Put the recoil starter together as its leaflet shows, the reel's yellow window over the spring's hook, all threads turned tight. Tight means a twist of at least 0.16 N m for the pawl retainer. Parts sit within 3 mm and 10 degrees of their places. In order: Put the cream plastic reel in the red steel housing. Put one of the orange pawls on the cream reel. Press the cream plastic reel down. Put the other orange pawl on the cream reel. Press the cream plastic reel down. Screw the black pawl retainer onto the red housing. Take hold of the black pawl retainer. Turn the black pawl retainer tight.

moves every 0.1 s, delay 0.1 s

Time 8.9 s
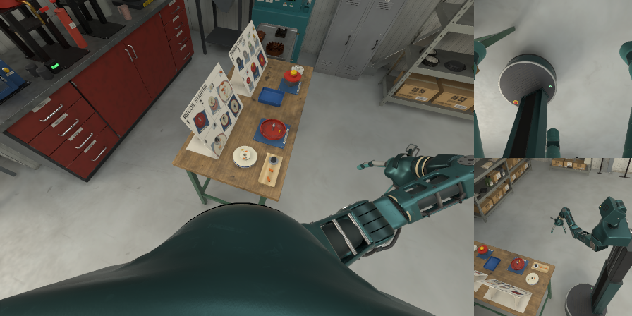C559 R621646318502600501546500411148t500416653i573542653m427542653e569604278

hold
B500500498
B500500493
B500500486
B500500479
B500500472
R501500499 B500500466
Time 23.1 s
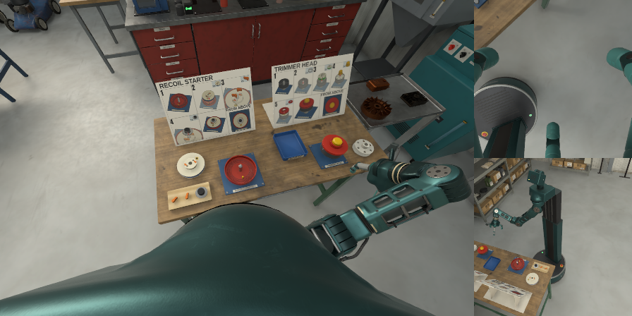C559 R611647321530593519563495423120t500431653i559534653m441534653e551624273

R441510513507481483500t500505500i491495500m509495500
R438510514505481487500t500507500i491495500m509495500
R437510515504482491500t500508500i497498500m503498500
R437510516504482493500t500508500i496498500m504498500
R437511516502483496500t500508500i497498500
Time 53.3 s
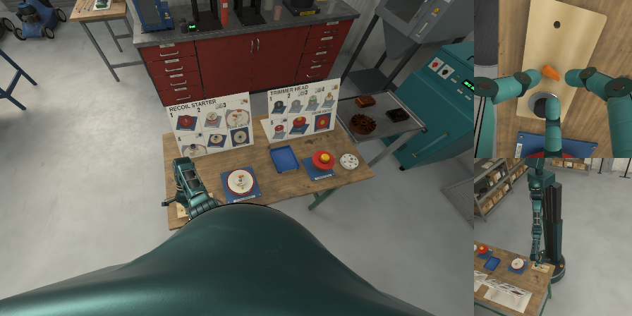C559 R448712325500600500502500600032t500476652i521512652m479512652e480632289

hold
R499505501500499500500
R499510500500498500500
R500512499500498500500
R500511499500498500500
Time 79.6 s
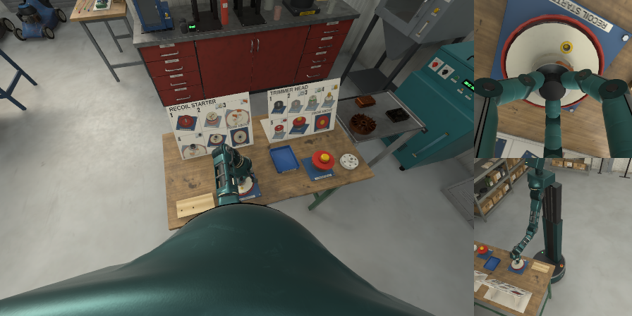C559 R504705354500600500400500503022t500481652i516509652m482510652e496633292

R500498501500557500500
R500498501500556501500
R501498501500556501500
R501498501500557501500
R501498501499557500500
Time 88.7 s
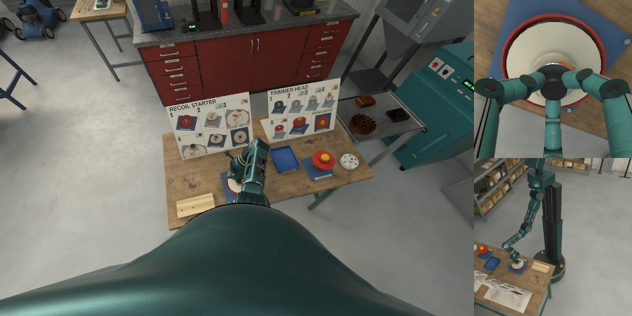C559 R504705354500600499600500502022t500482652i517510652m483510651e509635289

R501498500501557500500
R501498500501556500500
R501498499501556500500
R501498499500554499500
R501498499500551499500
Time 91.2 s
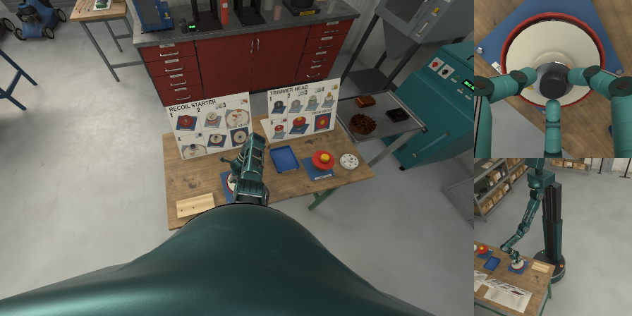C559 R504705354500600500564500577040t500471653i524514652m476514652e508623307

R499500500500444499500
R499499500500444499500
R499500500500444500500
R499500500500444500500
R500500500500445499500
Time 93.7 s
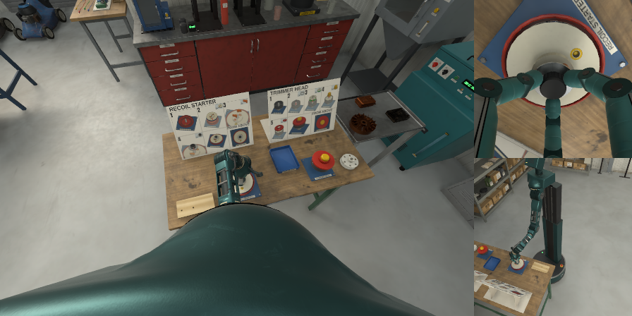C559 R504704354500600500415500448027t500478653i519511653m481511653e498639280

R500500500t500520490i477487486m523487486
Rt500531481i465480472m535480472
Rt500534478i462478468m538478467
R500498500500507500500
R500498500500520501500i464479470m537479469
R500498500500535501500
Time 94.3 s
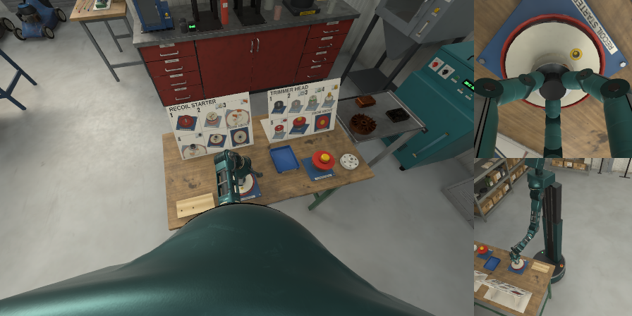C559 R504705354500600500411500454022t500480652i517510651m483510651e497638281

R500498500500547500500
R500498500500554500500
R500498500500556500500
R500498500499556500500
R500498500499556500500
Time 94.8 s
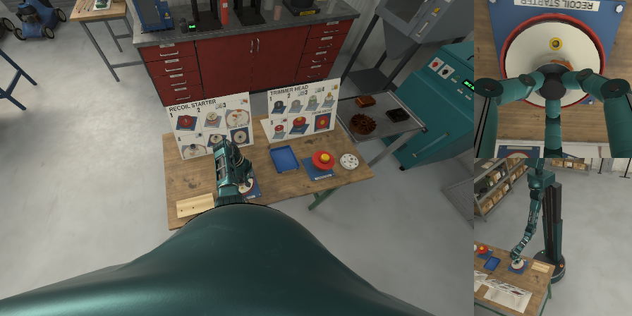C559 R504705354500600501408500539022t500481652i517510651m483510651e496629299

R500498500500556500500
R500498500500556500500
R500498500500556501500
R501498500500556501500
R500498500500556500500
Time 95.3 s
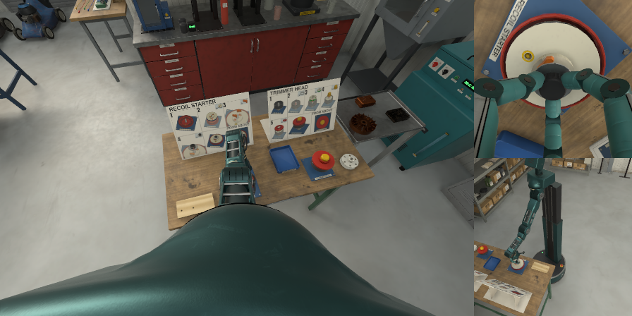C559 R504705354500600500484500599022t500481652i517510651m483510651e502619311

R500498500500556500500
R500498500500556500500
R500498500501556500500
R500498500501556500500
R500498500501556500500
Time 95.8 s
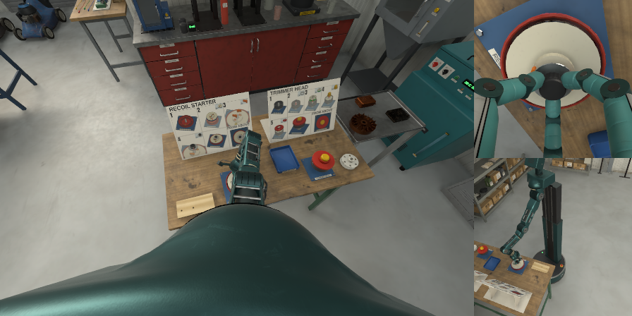C559 R504705354500600500575500567022t500481652i517510651m483510651e509627302

R500498500500556500500
R500498500500556500500
R500498500501556500500
R500498499501557500500
R500498499501556500500
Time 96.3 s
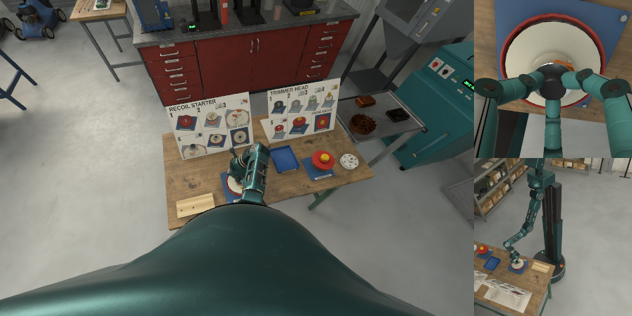C559 R504705354500600500596500472022t500481652i517510651m483510651e508637283

R500498500500556500500
R500498500500555499500
R500498500500553499500
R500498500501544500500
R500497500501525500500
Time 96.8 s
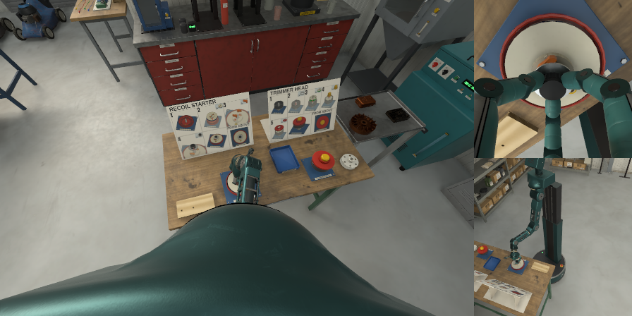C559 R504705354500600499531499405022t500481652i517510651m483510651e503641271

Ri464478470m536478470
R500497501500501500500i464478470m536478470
Ri464478470m536478470
R500497500500499500500t500521489i476485484m524485484
R500497500500496500500t500504498i495497498m505497498
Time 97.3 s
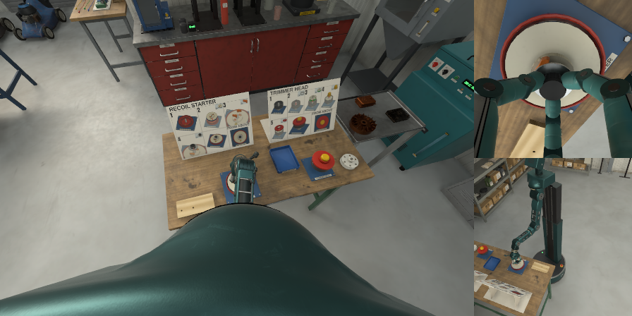C559 R504705354500600500518500402022t500481652i517510651m483510651e503642271

R500497500500491500500t500499500i501500500m499500500
R500498500500482500500t500499500
R500499500500470500500t500499499i501500499m499500499
R500501499499457500500t500498499i501500499m499500499
R501501499499448500500t500494500i504502500m496502500
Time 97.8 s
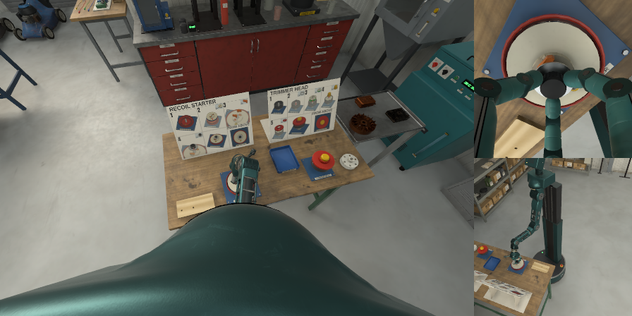C559 R504704354500600500549500413028t500478652i519511652m480511652e505641275

R500501500500444501500i505503501m495503501
R500500500500444501500
R500500500499444501500
R500500499499444500500
R500500499499444500500
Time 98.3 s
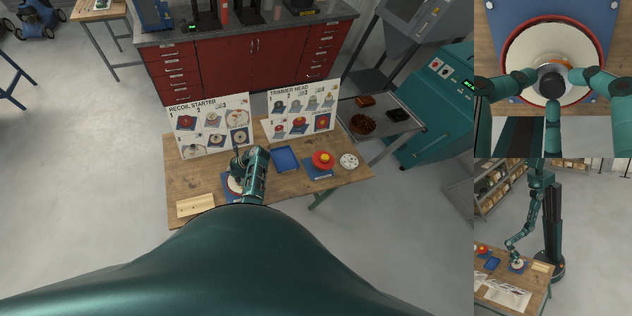C559 R504705354500600501600500493039t500472652i524514652m476514652e509634291

R500500499499444500500
R500500500499444500500
R499500500499444500500
R499500500499444500500
R499499500500444500500
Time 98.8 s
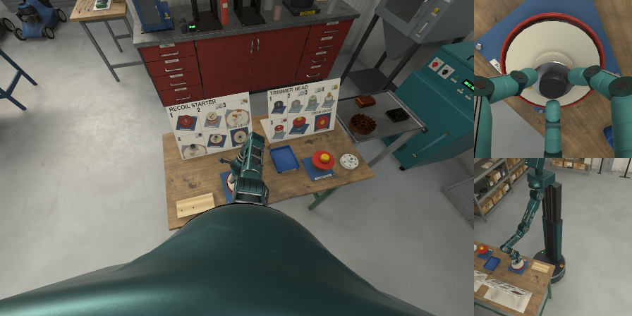C559 R504705354500600500559500581039t500472652i524514652m476514653e507622308

R499499500500444500500
R499500500500444499500
R500500500500444499500
R499500499500444499500
R499500499500444500500
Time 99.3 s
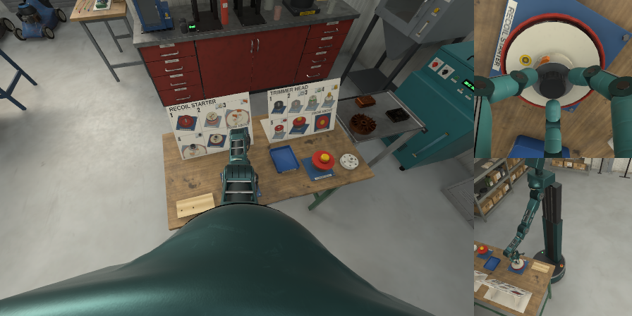C559 R504705354499600500463500593039t500472652i524514652m476514653e499622309

R499500500500444500500
R500500500501444500500
R500501499501444499500
R500501499501444499500
R500500499500444500500
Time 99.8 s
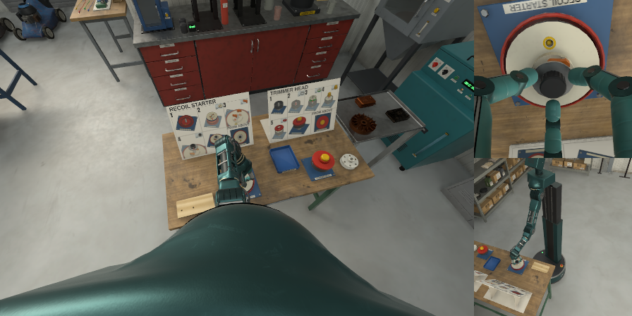C559 R504705354500600500402500519039t500472652i524514652m476514653e496633292

R500500499500444500500
R500500499501452500500
R500500500501473500500
hold
hold
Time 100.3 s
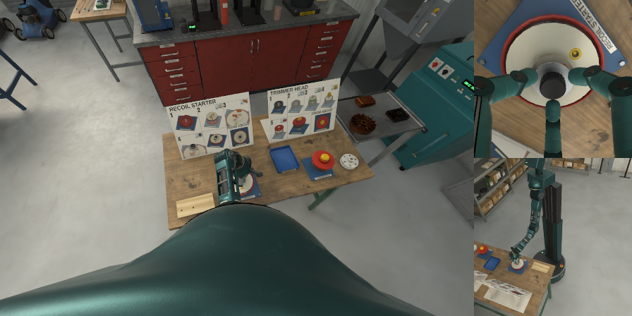C558 R504704354500600500415500447039t500472652i524514652m476514653e498639280

hold
hold
Rt500501500i499499500m502499500
Rt500504500i496498500m504497500
Rt500504500
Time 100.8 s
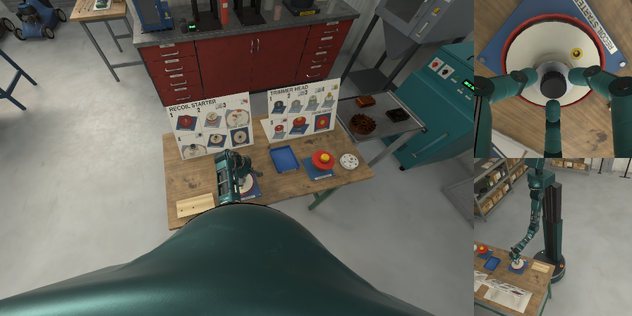C559 R504705354500600500415500448038t500473652i524514652m476514653e498639280

Rt500504500i496498500m505497500
Rt500504500i496498500m505497500
Rt500504500i496498500m505497500
Rt500504500i496498500m501500500
Rt500509496i487493494m513492493
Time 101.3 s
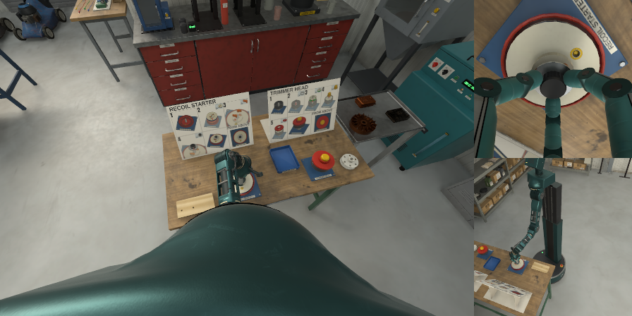C559 R504705354500600500415500448026t500478653i519511653m481511653e498639280

Rt500522488i473484481m529484480
Rt500527483i467481474m535480473
R500499500500501500500t500523487i472484480m530483479
R500499500500511500500t500522488i473485481
R500499500500524500500i473485482
R500499500500539500500
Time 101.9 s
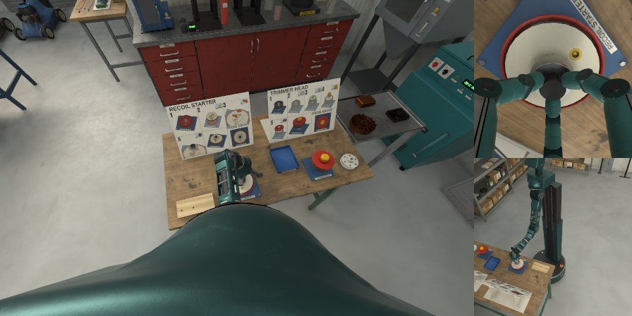C559 R504705354500600500410500457023t500480651i517510651m483510652e497638283

R500498500500549500500
R500498501500555500500t500523487i472484480m531482477
R500499501500556500500t500526485i468482476m535480473
R500498501500556500500t500529482i465480472m538478468
R500498501500556500500t500530481i464480470m539477467
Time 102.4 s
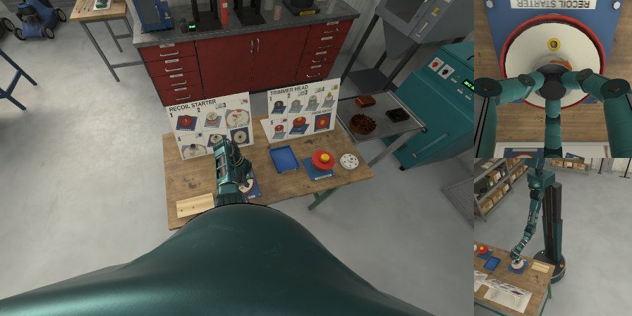C559 R504705354500600500410500544022t500480651i516509651m483510652e496628300

R500498501500556501500m539477466
R501498501500557501500
R501498500500557501500
R501498500500556501500
R501498500500556501500
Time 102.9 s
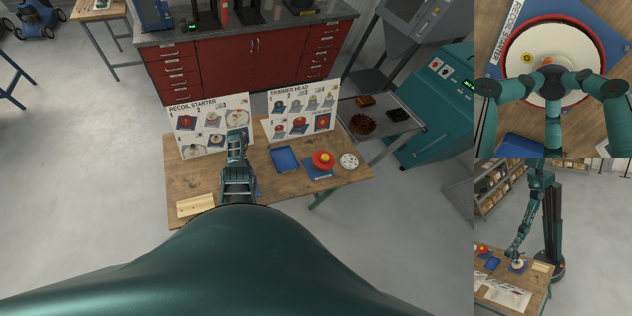C559 R504705353501600500490500599022t500481651i516509651m483510652e503619311

R501498500500556501500
R501498500501557500500
R501498500501557500500
R501498500501557501500
R501498499501557501500
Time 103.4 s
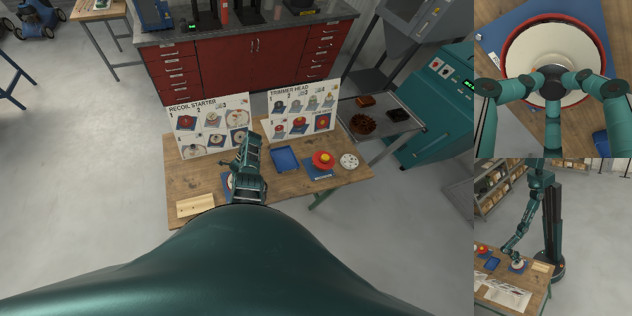C559 R504705354501600499578500562022t500481651i516509651m483510652e509627302

R501498499502557500500
R501498499502557500500
R500498499501557500500
R500498499501557500500
R500498499502557500500
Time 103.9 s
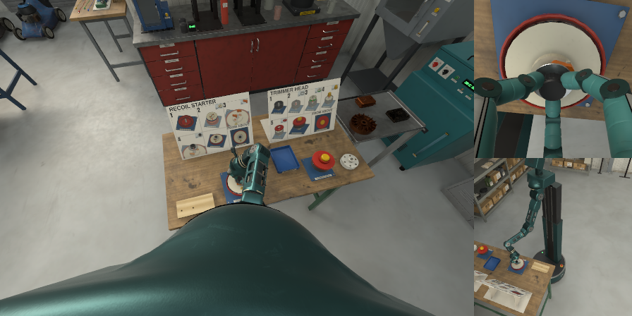C559 R504706354500600498594499467022t500481651i516509651m483510652e508637283

R500497499502557499500
R500497499501555499500i465481471m538477467
R499497499501552499500
R499497500502540500500
R501497501503521499500i463480470m536478468
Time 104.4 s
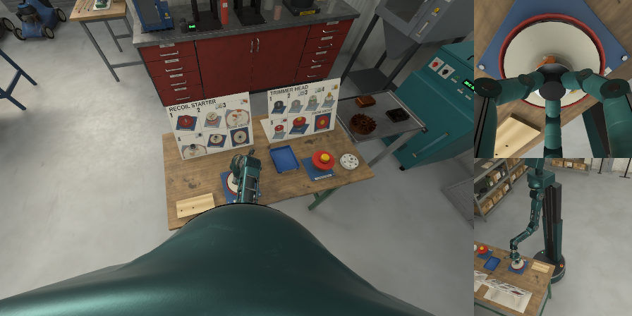C559 R504706353500600498529498404021t500480651i517510652m485508651e503641271

Ri462479469m534479469
hold
Ri463479469m534479470
Rt500517492i479488488m519488488
Rt500499500i499500500m501500500
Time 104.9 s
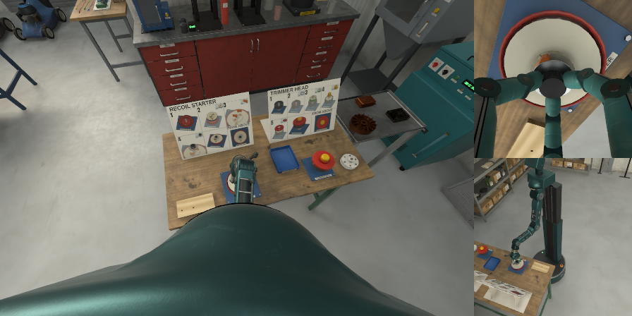C559 R504706353500600499520499402022t500479651i518510652m485508651e503642271

Ri501500500m499500500
R502497503501502500500t500499500i501501500m499500500
R501498502t500499499i501501499m500500499
Rt500498500i502501500m500500499
Rt500492500i508504500m492504499
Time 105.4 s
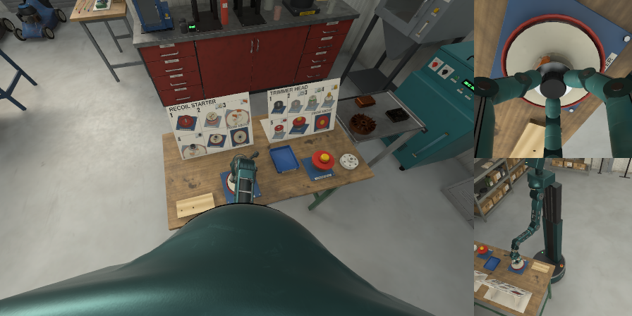C559 R504705354500600500518500402030t500476652i520512652m480511653e503642271

Rt500490501i509505501m488507499
hold
Ri504502500m495503500
Ri502501500
Rm501500501
R500495499500499500500
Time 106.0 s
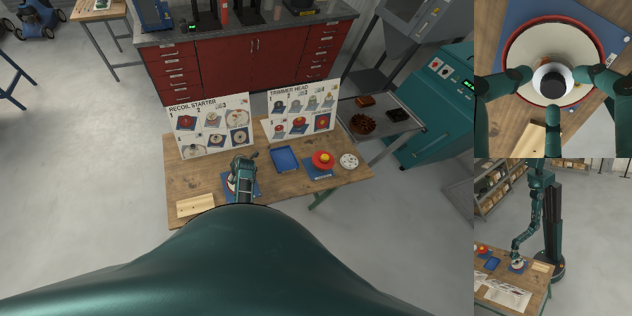C559 R504705354500600500518500402051t500466652i529517653m470517652e503642271

R500484497501498500500
R500477494503495500500
R499477489506490499500
R499480485508486499500
R499484483509484498500
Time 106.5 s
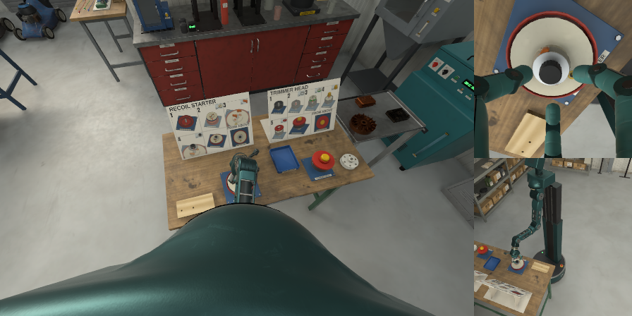C559 R504696351500600507528506404051t500466653i529517653m470517653e503643263

R500486483510484498500
R500487484510485497500
R500486484509485497500
R499486484509485496500
R499487484509486496500
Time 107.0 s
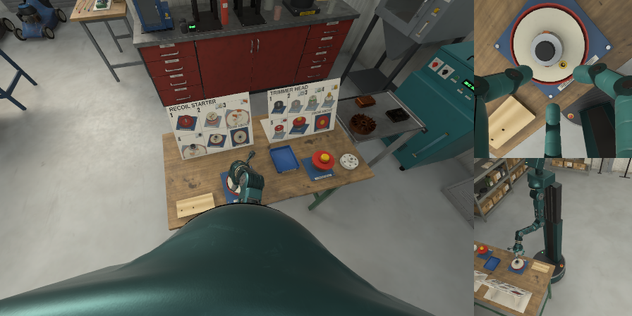C559 R504688343501597524554520418051t500466653i529517653m470517653e501644249

R499488485509486496500
R500490488507488496500
R500492491505491497500
R500495495503495498500
hold
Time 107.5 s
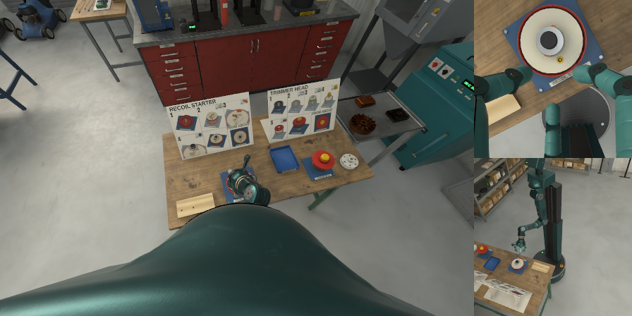C559 R504683337501593537571526434051t500466653i529517653m470517653e499643241

hold
R500500500
hold
hold
hold
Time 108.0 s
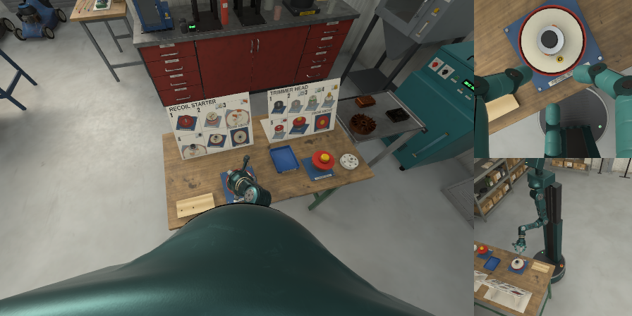C559 R504682336501593537571525435051t500466653i529517653m470517653e498643240

hold
hold
hold
hold
hold
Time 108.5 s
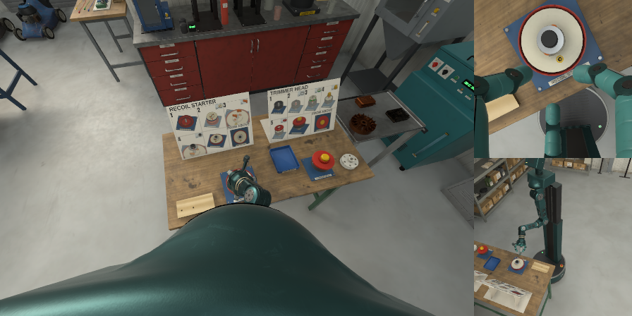C559 R504682336501593537571525435051t500466653i529517653m470517653e498643240

done
